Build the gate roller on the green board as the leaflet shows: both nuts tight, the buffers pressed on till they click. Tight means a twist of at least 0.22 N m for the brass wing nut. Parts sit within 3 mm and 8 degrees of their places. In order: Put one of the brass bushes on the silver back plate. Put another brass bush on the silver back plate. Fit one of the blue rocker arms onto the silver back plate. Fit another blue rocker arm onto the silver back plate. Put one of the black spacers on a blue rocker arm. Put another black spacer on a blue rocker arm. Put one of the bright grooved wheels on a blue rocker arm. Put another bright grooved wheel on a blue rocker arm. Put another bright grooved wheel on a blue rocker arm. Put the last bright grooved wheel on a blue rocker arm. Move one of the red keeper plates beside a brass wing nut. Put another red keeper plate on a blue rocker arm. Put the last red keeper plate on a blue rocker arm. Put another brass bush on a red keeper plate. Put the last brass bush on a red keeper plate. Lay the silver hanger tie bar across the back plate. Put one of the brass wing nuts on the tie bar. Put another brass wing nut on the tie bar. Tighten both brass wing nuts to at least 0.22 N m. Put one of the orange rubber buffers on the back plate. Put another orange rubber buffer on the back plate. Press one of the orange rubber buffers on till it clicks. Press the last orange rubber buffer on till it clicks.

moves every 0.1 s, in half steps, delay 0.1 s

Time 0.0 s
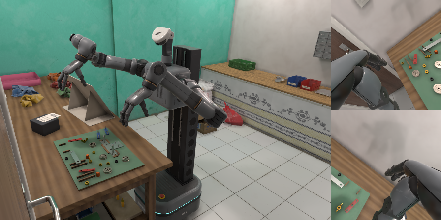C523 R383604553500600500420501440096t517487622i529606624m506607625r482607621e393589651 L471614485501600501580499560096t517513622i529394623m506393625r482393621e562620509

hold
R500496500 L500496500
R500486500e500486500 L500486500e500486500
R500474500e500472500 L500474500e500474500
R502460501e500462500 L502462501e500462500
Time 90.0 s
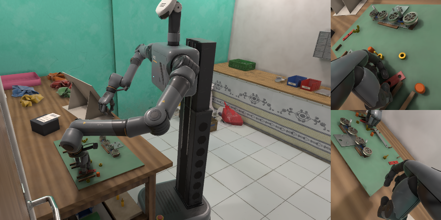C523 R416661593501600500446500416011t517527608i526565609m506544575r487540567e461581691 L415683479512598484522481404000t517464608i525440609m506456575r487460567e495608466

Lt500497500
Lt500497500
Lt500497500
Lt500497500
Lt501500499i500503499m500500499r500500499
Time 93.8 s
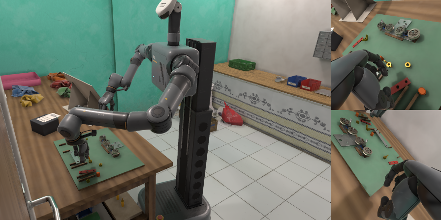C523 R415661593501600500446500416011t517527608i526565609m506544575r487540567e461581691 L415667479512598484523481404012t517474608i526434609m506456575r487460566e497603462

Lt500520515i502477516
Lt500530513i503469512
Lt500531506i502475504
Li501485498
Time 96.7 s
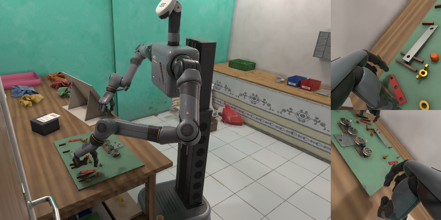C523 R416661593501600500446500416011t517527608i526565609m506544575r487540567e461581691 L416673477501600500596499528043t517494624i527413625m506456575r487460566e528623471

hold
L500502500
hold
hold
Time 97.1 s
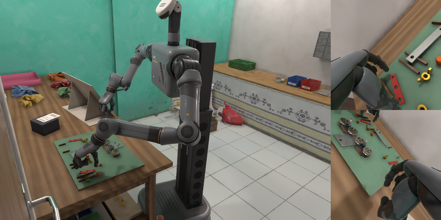C523 R415661593501600500447500416011t517527608i526565609m506544575r487540567e461581691 L417674477500600500594499535043t517494624i527413625m506456575r487460566e528624472

L500502500
L500506500500502500500
L502510501
L502512501
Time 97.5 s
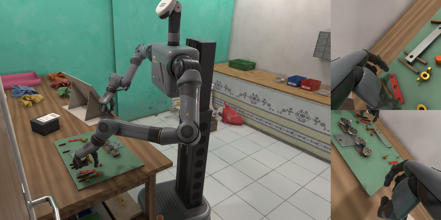C523 R416661593501600500446500416011t517527608i526565609m506544575r487540567e461581691 L416674477501600500594499534043t517494624i527413625m506456575r487460566e528624472

L500510500
L500510500
L500510500
L500510500
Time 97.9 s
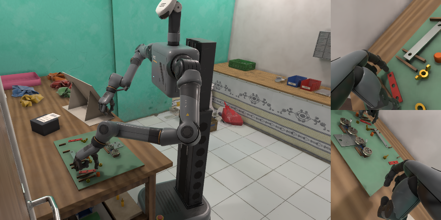C523 R416661593501600500446500416011t517527608i526565609m506544575r487540567e461581691 L417677477501600500594499534043t517494624i527413625m506456575r487460566e528625473

L500508500
L500508500
L500506500
L500504500
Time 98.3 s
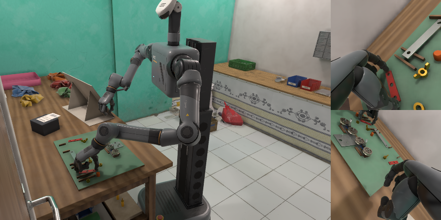C523 R416661593501600500446500416011t517527608i526565609m506544575r487540567e461581691 L417679477501600500594499534044t517495624i527413625m506456575r487460566e528625474

hold
L500502500t500496500i500505500
hold
Li500501500
Lt500496500i500499500
hold
Lt500496500
hold
Lt500496500
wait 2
Lt501496500
hold
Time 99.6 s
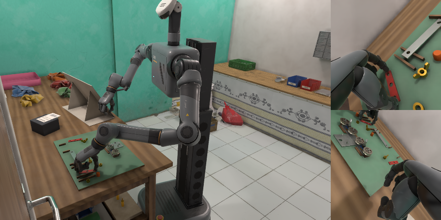C523 R416661593501600500446500416011t517527608i526565609m506544575r487540567e461581691 L417679477501600500594499534038t516490623i527414625m506456575r487460566e528626474

hold
hold
Lt500497500
hold
hold
Lt500497500
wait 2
Lt501498500i500504500
Lt501495500i500507500m500500498r500500498
Lt501494500m500500497r500500497
Lt501493500i500506500m500500497
Lt501492500i500506500m500500497r500500497
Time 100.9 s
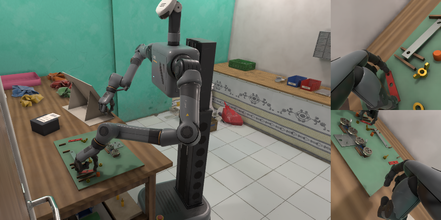C523 R416661593501600500447500416011t517527608i526565609m506544575r487540567e461581691 L417679477500600500594499534035t517488623i527418625m506456573r487460565e528626474

Lt501491500i500506500m500500497r500500497
Lt501490499i500507499m500500497r500500497
L500500500t501489499i500508499m500500497r500500497
hold
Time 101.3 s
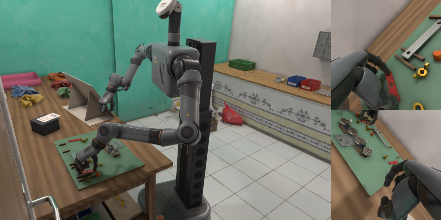C523 R416661593501600500447500416011t517527608i526565609m506544575r487540567e461581691 L417679477500600500594500534033t517488624i527420625m506456569r487460561e528626474

Lt501488499i499509499m500500497r500499498
hold
Lm500500497r500499498
hold
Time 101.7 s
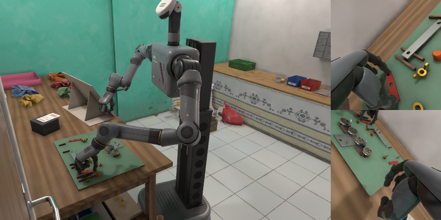C523 R416661593501600500446500416011t517527608i526565609m506544575r487540567e461581691 L417679477500600500594500534033t516487624i527419625m506456566r487459558e528626474

L498502499
Lm500499499r500498499
hold
hold
hold
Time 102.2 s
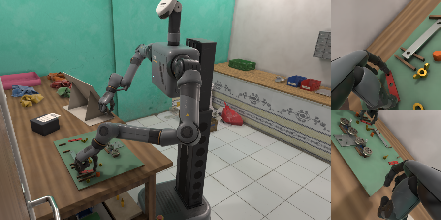C523 R416661593501600500446500416011t517527608i526565609m506544575r487540567e461581691 L417679477500600500594500534033t516487624i527419625m506455563r486457556e528626474

hold
L501496498
L502488501
L505474513500506500500
L511464531500512500500
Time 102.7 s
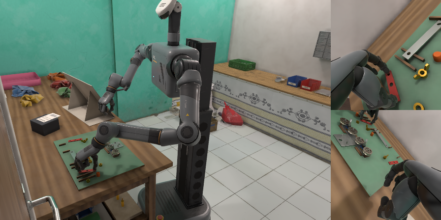C523 R415661593501600500446500416011t517527608i526565609m506544575r487540567e461581691 L417677478501600500594499534033t516487624i527419625m506455563r486457556e529625474

L521468557500522500500
L529476578500532500500
L533490589500536500500
L531504585500534500500
